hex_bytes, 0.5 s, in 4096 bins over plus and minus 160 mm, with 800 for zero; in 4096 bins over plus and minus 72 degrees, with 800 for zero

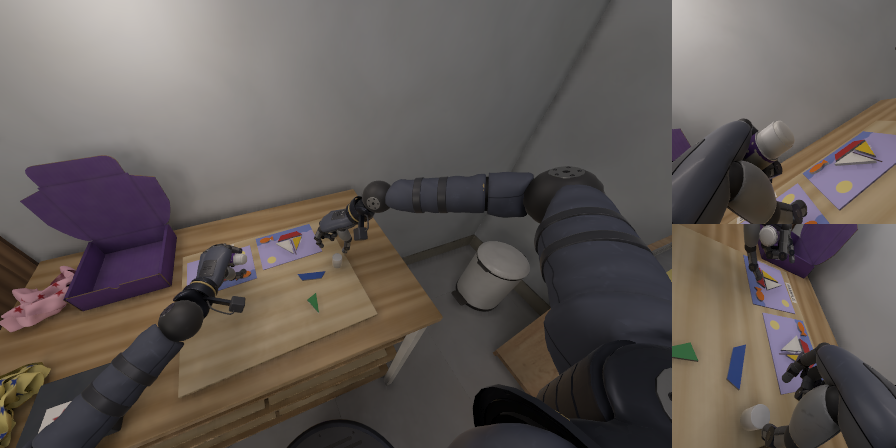R -9 546 454, 0 100 0, -96 -1 27, 35, tips 15 12 124, 15 81 125, 6 43 75, -10 40 67, -21 39 60. L -255 537 406, 17 75 64, 8 64 -77, 9, tips 15 -12 124, 19 -37 68, 5 -35 67, -9 -32 62, -28 -85 109. Base. Camera 634, 0 71 71, 100 0 0

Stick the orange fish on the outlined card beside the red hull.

80D76788A7FE8007BDA29800800800800800800800800800800800800800800800C428EB7F676BB1C58BDF7800800800800800800800800800800800800800800800800800800
